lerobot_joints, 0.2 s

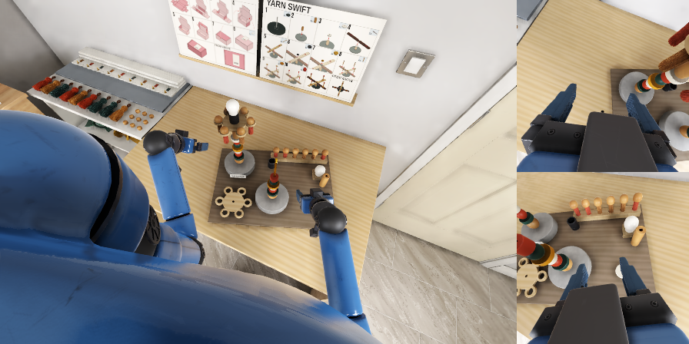R joints -29 -5 110 0 -59 0, 497 20 150, 62 35 -70, 49 -87 0, 60. L joints 44 3 115 20 -83 -29, 476 487 213, 63 13 -77, 19 -98 0, 94. Torso joints 743. Base. Camera 92 29 874, 48 23 -85, 43 -90 0
{"right_j1.pos": -29.4, "right_j2.pos": -5.3, "right_j3.pos": 110.0, "right_j4.pos": 0.0, "right_j5.pos": -59.3, "right_j6.pos": -0.1, "right_grip.pos": 64, "left_j1.pos": 43.6, "left_j2.pos": 3.0, "left_j3.pos": 115.2, "left_j4.pos": 20.2, "left_j5.pos": -83.5, "left_j6.pos": -28.6, "left_grip.pos": 100, "t1.pos": 742.8, "forward.pos": 0.0, "left.pos": 0.0, "turn_left.pos": 0.0}

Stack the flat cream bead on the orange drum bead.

{"right_j1.pos": -27.1, "right_j2.pos": -4.4, "right_j3.pos": 102.7, "right_j4.pos": -2.7, "right_j5.pos": -53.0, "right_j6.pos": 3.7, "right_grip.pos": 64, "left_j1.pos": 43.6, "left_j2.pos": 3.0, "left_j3.pos": 115.2, "left_j4.pos": 20.2, "left_j5.pos": -83.4, "left_j6.pos": -28.6, "left_grip.pos": 100, "t1.pos": 742.8, "forward.pos": 0.0, "left.pos": 0.0, "turn_left.pos": 0.0}
